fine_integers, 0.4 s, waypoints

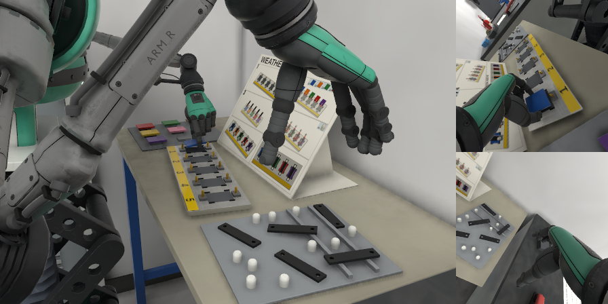R 321 -433 265, 0 0 -100, 100 0 0, 96, tips 15 -12 123, 21 106 124, 4 106 125, -13 107 122, -28 104 102. L 427 246 42, 6 -1 -100, 11 99 0, 25, tips 15 -18 124, 15 -72 125, 6 -45 63, -10 -43 56, -22 -42 51. Base. Camera 65 -768 413, 39 85 -35, 91 -41 0
32075,-43342,26516,-22209,-22211,1,9600,1495,-1203,12307,2112,10564,12424,395,10632,12533,-1255,10667,12163,-2815,10435,10223,42711,24615,4155,1738,30784,-117,2513,1535,-1813,12428,1545,-7182,12503,628,-4471,6271,-1015,-4343,5559,-2219,-4202,5082,0,0,0

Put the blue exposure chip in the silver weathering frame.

32075,-43360,26505,-22208,-22212,0,9600,1492,-1200,12307,2113,10562,12425,393,10631,12533,-1256,10665,12164,-2816,10434,10224,42734,24583,3180,1752,30779,-115,963,1630,-3365,12117,1703,-5776,12197,630,-4478,6271,-1026,-4369,5535,-2181,-4206,5096,-7,-4,0
